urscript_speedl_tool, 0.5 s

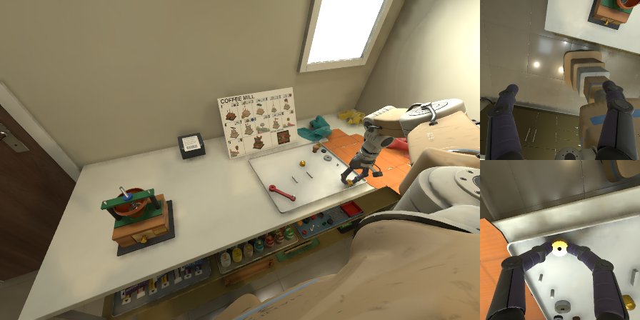R 480 571 496, 0 100 0, -100 0 -10, 18, tips 0 -18 145, 0 16 146. L -417 155 -16, 0 100 0, 81 0 58, 126, tips 0 75 146, 0 -74 147. Base. Head -36 42. Camera 593, 0 67 74, 100 0 0

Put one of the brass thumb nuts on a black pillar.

speedl(in_tool([0.000, 0.014, -0.026, 0.00, 0.00, -0.10]), a=5) # right
rq_move(250) # right
set_thumb([0.000, 0.007, -0.002]) # right
set_index([0.000, -0.005, -0.001]) # right
speedl(in_tool([0.000, 0.000, 0.000, 0.00, 0.00, 0.00]), a=5) # left
rq_move(0) # left
set_thumb([0.000, 0.000, 0.000]) # left
set_index([0.000, 0.000, 0.000]) # left
set_base([0.000, 0.000, 0.000])
set_head([0.00, 0.00])
